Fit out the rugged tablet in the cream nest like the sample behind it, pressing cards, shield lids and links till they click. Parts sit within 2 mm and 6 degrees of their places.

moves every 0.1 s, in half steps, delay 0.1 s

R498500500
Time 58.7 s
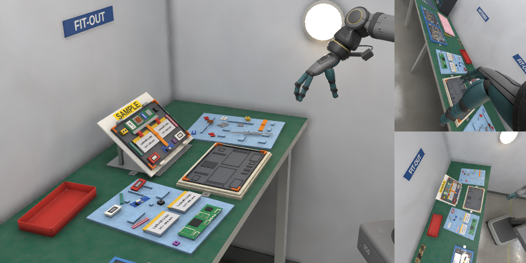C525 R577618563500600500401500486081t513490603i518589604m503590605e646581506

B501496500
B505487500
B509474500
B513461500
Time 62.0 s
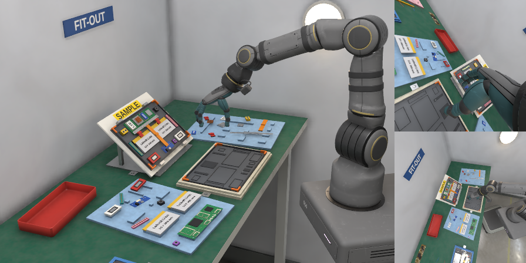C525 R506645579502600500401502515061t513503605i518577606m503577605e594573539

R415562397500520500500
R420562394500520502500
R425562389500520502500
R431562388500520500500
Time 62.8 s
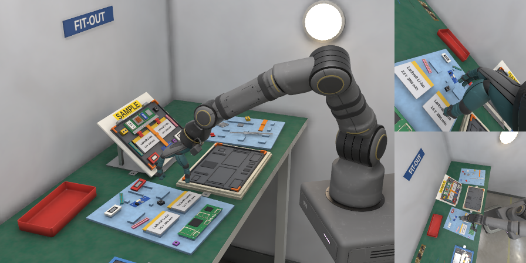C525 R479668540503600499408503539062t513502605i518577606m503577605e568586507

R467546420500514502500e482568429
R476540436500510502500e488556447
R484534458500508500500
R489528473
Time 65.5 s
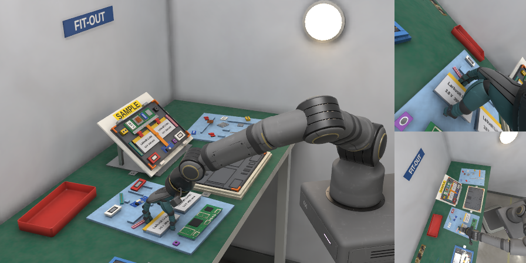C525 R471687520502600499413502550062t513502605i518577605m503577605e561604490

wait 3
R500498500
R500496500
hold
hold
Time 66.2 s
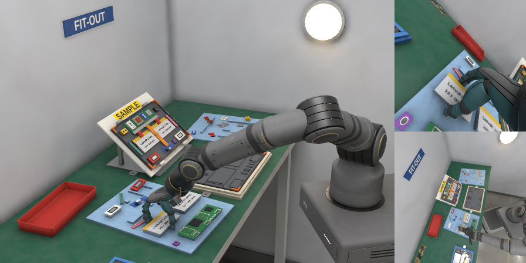C525 R471687520502600499413502550062t513502605i518577605m503577606e561604490

hold
Rt500502500i500498500m500497500
Rt500504500i500496500m500495500
Ri500496500
Rt500504500i500496500m500495500
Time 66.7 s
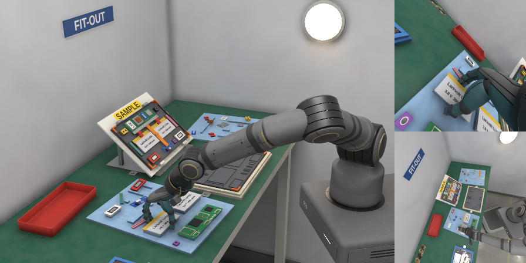C525 R471686520502600499413503550057t513504605i518574605m503574606e561604490

Rt500504500i500496500m500495500
Rt500499500i500496500m500500499
Rt499500500i500500499m500499499
Rt500505500i500498500m500498499
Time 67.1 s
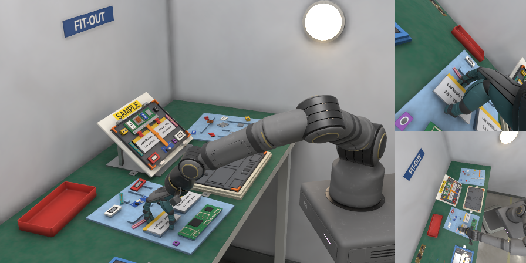C525 R471686520502600499413503550054t513504605i518571605m503572605e561604490

Rt500511500i500496500m500496500
Rt501513500i500494501
Rt501511500i500494500m500496500
Rt501511499i500493499m500494499
R500498502i500493499
R500490502t500511499
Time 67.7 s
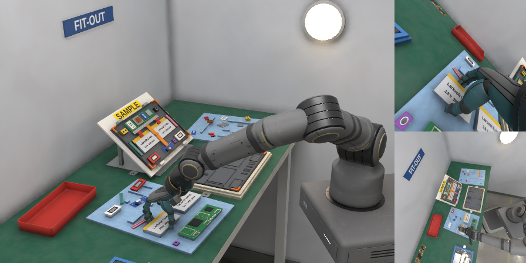C525 R471686520502600499413502550052t513507605i518571605m503571605e561604490

R501478504
R507468516
R516464534
R531468566500498500500
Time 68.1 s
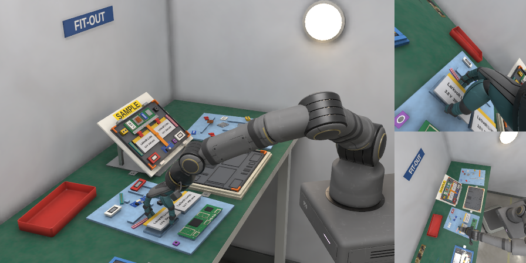C525 R471683522502600499413502550052t513506605i518570605m503571605e562602491

R546476595
R561486619500496500500
R569494631500496500500
R573498633500496500500
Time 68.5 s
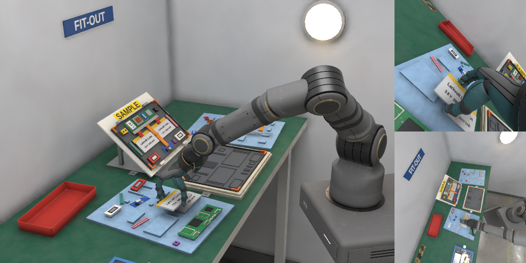C525 R480679538502600499413502549052t513506605i518570605m503571605e564592500

R575500634
R577500634500496500500
R579500633e538464624
R581496633502496500500e545474611
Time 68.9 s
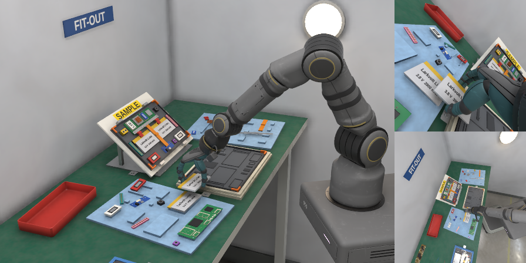C525 R494679562502600498411502546052t513506605i518570605m503571605e568581522

R583498631502496500500e543484590
R585498632502496500500
R586500630502496500500
R581500621502496500500
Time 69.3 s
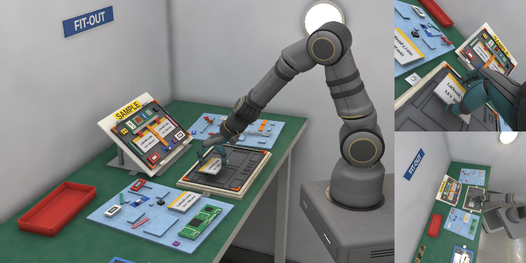C525 R509679585501600499410502545052t513506605i518570605m503571605e576577540

R574502607
R560508586
R548514565500498500500
R532518543
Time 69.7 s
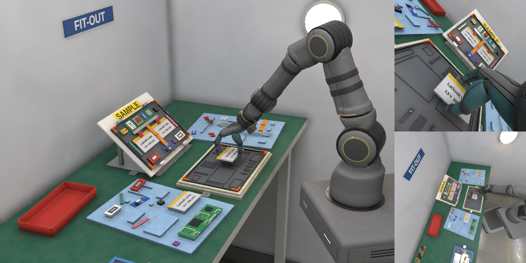C525 R521679603501600499410501543052t513506605i518570605m503571605e577578548

R521518527
R511512515
R505508507
R501504504
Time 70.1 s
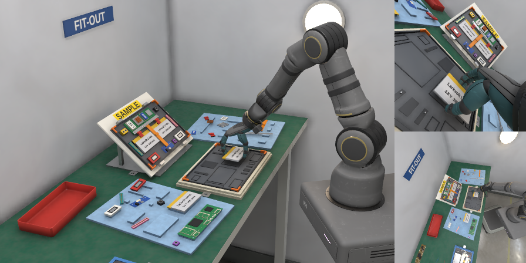C525 R525682608500600499409501542052t513506605i518570605m503571605e576579552

hold
hold
R500500500
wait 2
R498500498502498500500
R496502497506498499500
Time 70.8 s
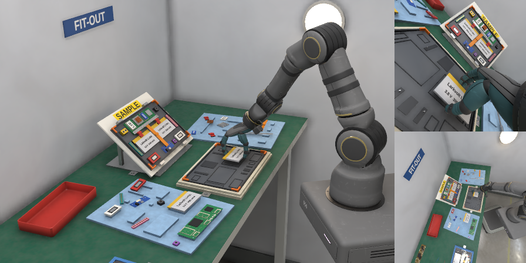C525 R525683609500600499409501542052t513506605i518570605m503571605e576580552

R496506497508498500500
R496510497
R498512500
R498512500
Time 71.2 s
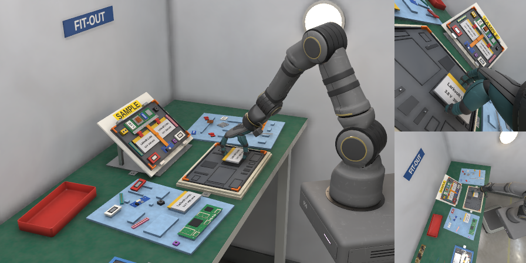C525 R525684608501600503409499541052t513506605i518570605m503571605e575580552

R500510500
hold
R500500500
hold
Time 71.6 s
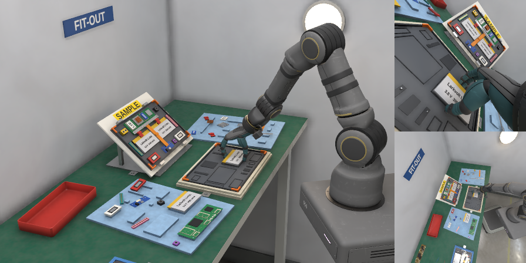C525 R525685608501600503409499541051t513506604i518570605m503571605e575580553

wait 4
Ri499494500
Rt500505500i500497500m500498500
R498498500t500499500i501500500m500501500
Ri500501500
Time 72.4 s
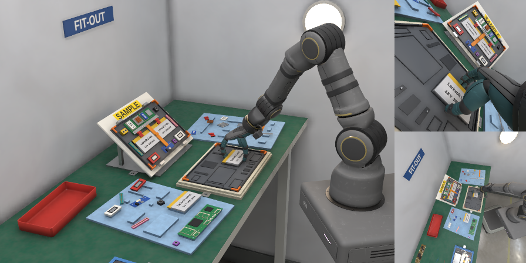C525 R525685608501600503409499541053t513506604i518571605m503571605e575580553

Rt500499500i500502500m500502500
Rt500498500i500502500m500502500
Rt500497500i500503500m500503500
Rt500498500i500503500m500503500
hold
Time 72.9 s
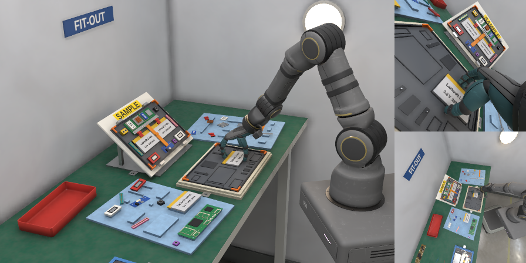C525 R525685608501600503409499541058t513503604i518574605m503574605e575580553

R500498500
R500496500
R500492500
R498486500
R491476492
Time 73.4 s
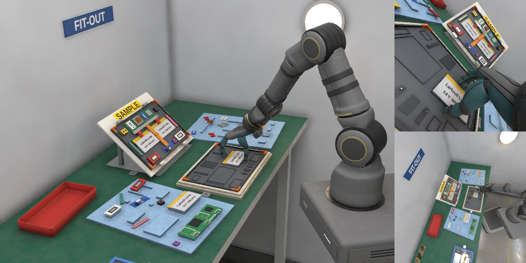C525 R525685608501600503409499541060t513503604i518575605m503576605e575580553

R481468482
R461468459498502498500
R438476436
R420486412498504500500
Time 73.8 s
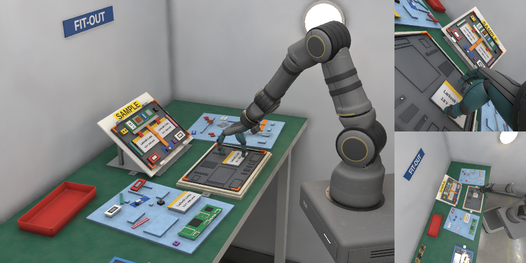C525 R522680605501600503409500542060t513503604i518575605m503576605e577578549

R411494396498506500500
R411496386498506500500
R414498380496506499500
R419498375496506499500
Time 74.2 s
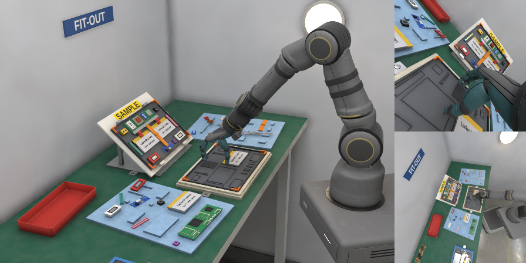C525 R507678588502600502410501544060t513503604i518575605m503576605e575577542

R424500370496506499500
R432498372498504500500
R443498380498504500500
R456502397498504500500
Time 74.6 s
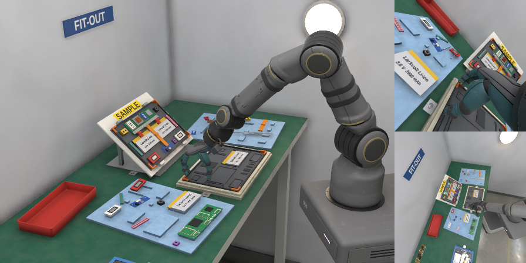C525 R494678566503600500412503547060t513503604i518575605m503576605e568580525

R466510416
R478516440498502500500
R485518462
R492516478
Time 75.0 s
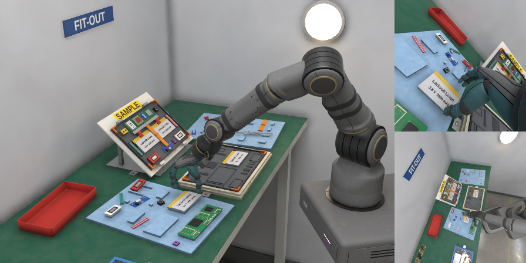C525 R487680549503600499413503549060t513503604i518575605m503576605e565586509

R497512487
R497506493
hold
hold
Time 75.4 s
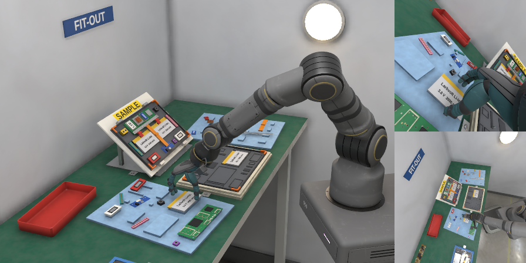C525 R486682547503600499413504549060t513503604i518575605m503576605e564587508

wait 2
R500502500
R500504502500502502500
R500508502
R500512502
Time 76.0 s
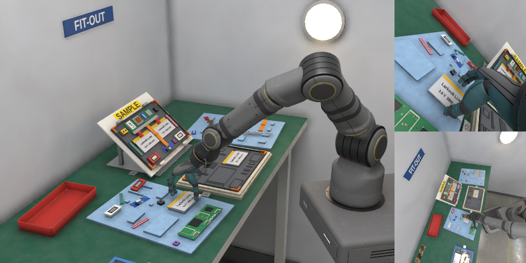C525 R486683547502600498413503550060t513503604i518575605m503576605e564587509

R500514500
R500514502
R500514500
R500512500
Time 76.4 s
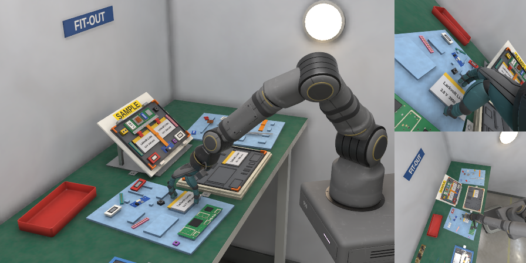C525 R486685547502600498413503550060t513503604i518575605m503576605e563588509

R500508500
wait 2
R500500502
hold
Rt500503500i500496500m500497500
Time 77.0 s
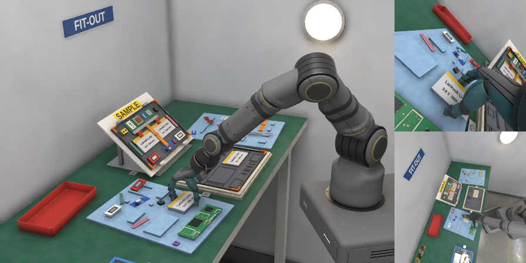C525 R486686547502600498413503550060t513503604i518575605m503576605e562588510

Rt500505500i500494500m500495500
Rt500505500m500495500
Rt500505500i500494500m500495500
Rt500501500i500499500m500499500
Rt500506500i500497500m500499500
Rt500511500i500495500m500498500
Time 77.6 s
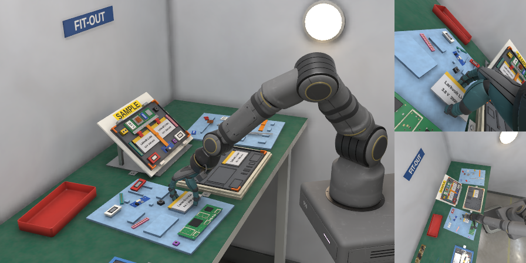C525 R486686547502600498413503550053t513505604i518571605m503571605e562588510

Rt500513500i500493500
Rm500497500
Ri499492499m500495499
R500498502t501511499
R500490502
R501480504
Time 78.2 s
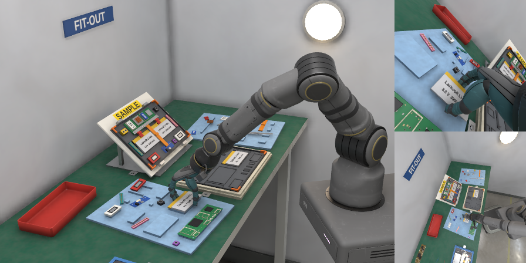C525 R486686547502600498413503550052t513506605i517570605m503571605e562588510

R505470513
R514464531500498500500
R528468563500496500500
R545478591500494500500
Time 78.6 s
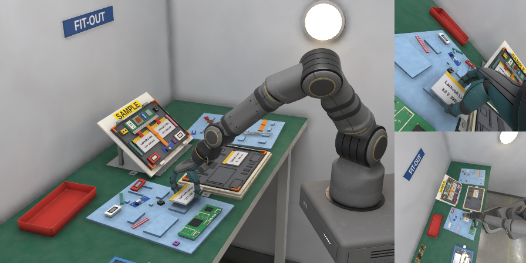C525 R488681550502600498413503549052t513506604i517570605m503571605e565586511

R562488607502494502500
R572494609502494502500e544464613
R577496602502494502500e553472601
R579498594502494502500e551482580
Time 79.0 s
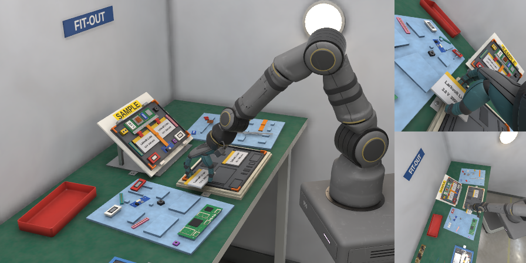C525 R499679568501600499411502546052t513506604i517570605m503571605e571579529

R572504578502494500500e541490557
R559512559502494500500
R543518539
R527520526
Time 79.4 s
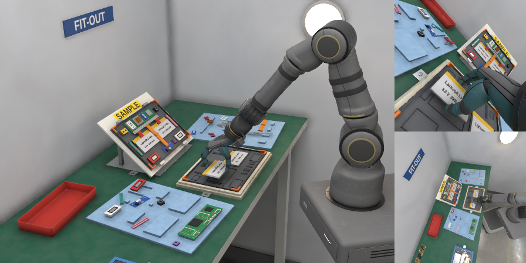C525 R511680581500600499410500543052t513506604i517570605m503571605e578576540

R515516515
R508510510
R503506505
hold
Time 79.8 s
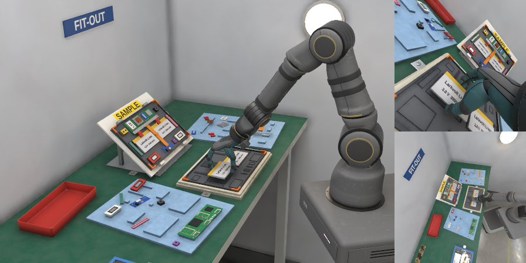C525 R514682584500600500410500543052t513506604i517570605m503571605e578577542

R500502500
hold
hold
Rt499512499i500492500
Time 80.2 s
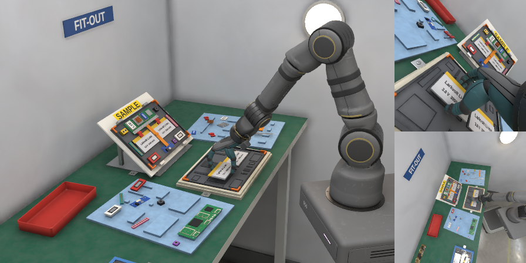C525 R514683584500600500410500543052t513506604i517570605m503571605e577577542

hold
hold
R498500500
R496502497
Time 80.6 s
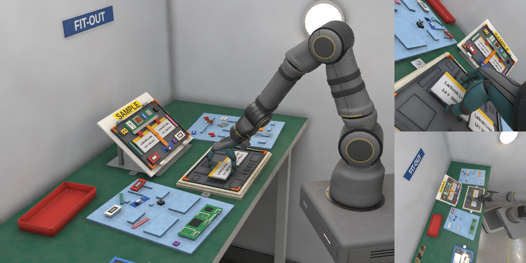C525 R514683584500600500410501543052t512506604i518570605m503571605e577577542

R496506497500498500500
R496510499
R498512500t502512500i500493500
R498514500
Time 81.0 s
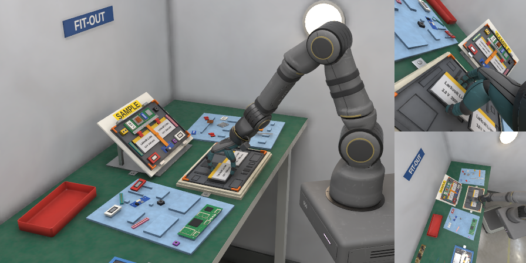C525 R513684584500600500409500542052t512506604i518570605m503571605e576577542

hold
hold
R500500500
hold
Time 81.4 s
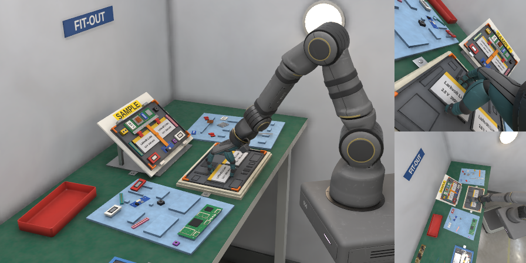C525 R513685584500600500409500542052t513506605i518570605m503571605e575578542

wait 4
Rt500508500i500495500m500498500
Rt500502500i500498500m500499500
Rt500499500i500501500m500501500
Rt500499500i500502500m500501500
Rt500498500i500502500m500502500
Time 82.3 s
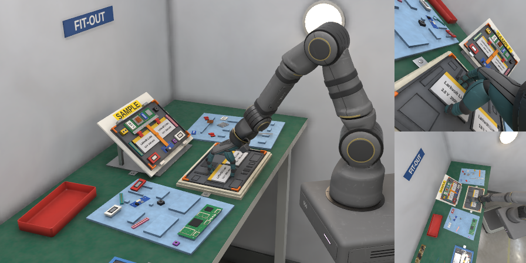C525 R513685584500600500409500542055t513505605i518572606m503572605e575578542

Rt500498500i500503500m500503500
Rt500499500i500502500m500503500
Rm500503500
hold
R500498500m500502500
R500492500
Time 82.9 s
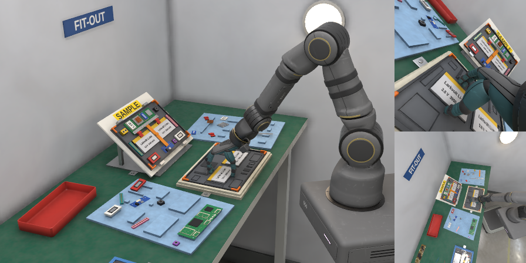C525 R513685584500600500409500542058t513503605i518574606m503575605e575578542

R498484500i500501500
R498474500
R498462500i500501500
R500452502
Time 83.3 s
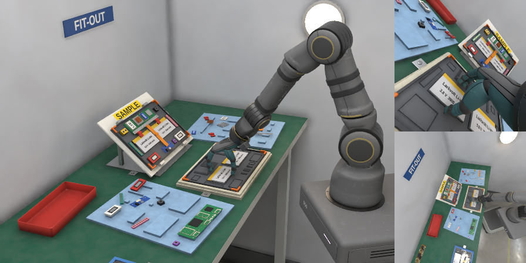C525 R513683583500600500409501542059t513503605i518575606m503576605e577577542

R500454502
R500464500
R500480500
hold
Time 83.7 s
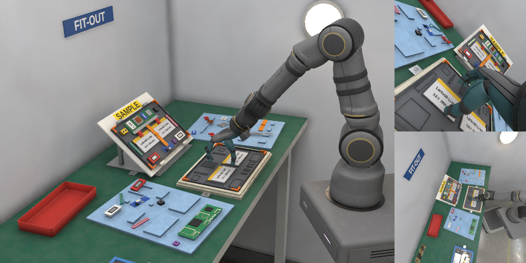C525 R513675584500600500409500542060t513503605i518575606m503576605e583575540

hold
hold
hold
Rt500498500i499503500m500494499
Rt500494500i498508500m500481492
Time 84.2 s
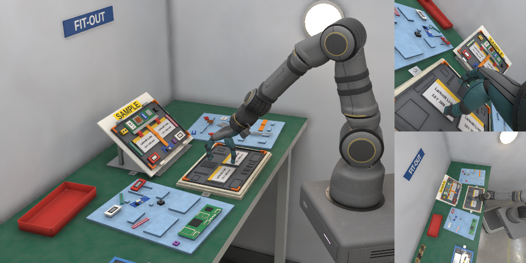C525 R513674584500600500409500542060t513503605i518576606m503575605e583574539

Rt500489499i496511499m501465474
Rt500488499i496510498m502468462
Ri497506498m502481468
Rm501494482
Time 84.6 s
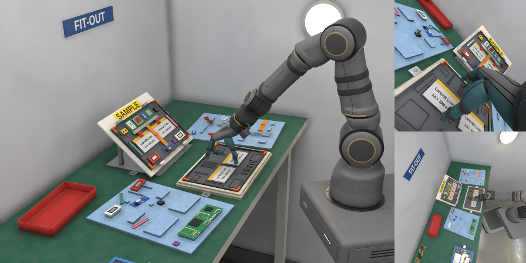C525 R513674584500600500409500542058t513492604i514587604m504539574e583575539

Rm500499493
hold
R498500500t500505501i500496501
R487500495500498502500t500510499i499488497
R470502488500494502500t500513495i500482489
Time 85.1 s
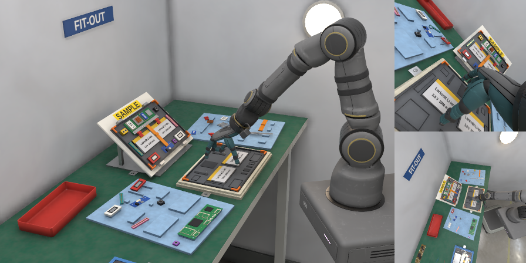C525 R513674584500600500409500542059t513490603i513588604m505537563e583575539

R438506475500486502500t500514488i500485487
R406510462498478502500t500511488i501490490
R377512452498470502500t500511491i501491496
R360514445496468501500t501511496i501490499
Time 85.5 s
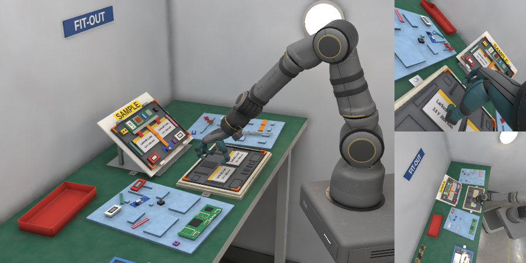C525 R501676579499600499406500533031t513509593i513567592m505537563e574578541

R353514441496466501500t501510498i501488500
R351514439496466501500t501511499i500493500
R353514439496464501500t501508500i501495500
R353514441495464503500i500497500
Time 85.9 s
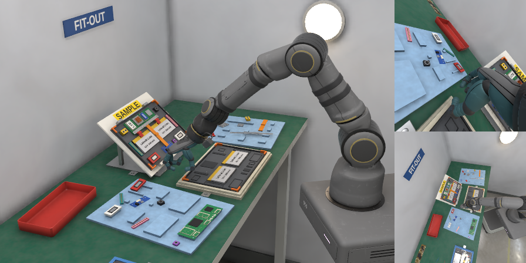C525 R479678570500600496401501515014t514519590i514556591m505537562e561585540

R360516445495466503500t500499501i500498500
R374518450497470504500t499496499i500495499m500500499
R396524458498476502500t500499500i500499500m501500500
R419530467498482502500t500500499
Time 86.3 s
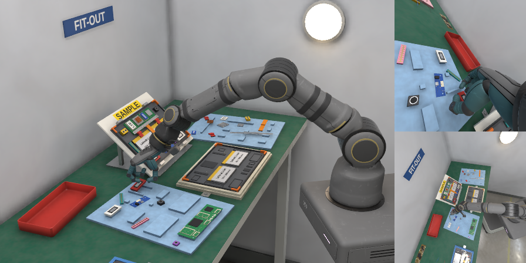C525 R454681560501600494400500494010t514523591i515553591m505537562e545601540

R443530478498488502500t500504499i500498499m500500499
R462526486500492502500t500503500i500501500m500500501
R479516494500494502500t500501500i500499500m499500500
R489510496i500501501m500500501
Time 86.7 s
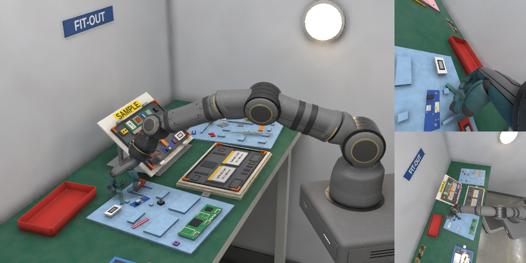C525 R441687555501600493401500484007t514525590i515552591m505537562e537617542

R494506499t500501500i500499500
Ri500501500
hold
hold
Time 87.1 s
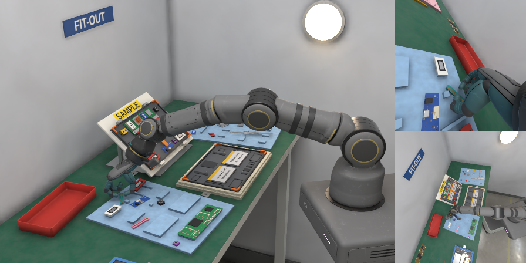C525 R440688554501600493401500483007t514525590i515552592m505537562e537619542

hold
R500502500
R500506502500500498500
R500512502
R500514502500502498500
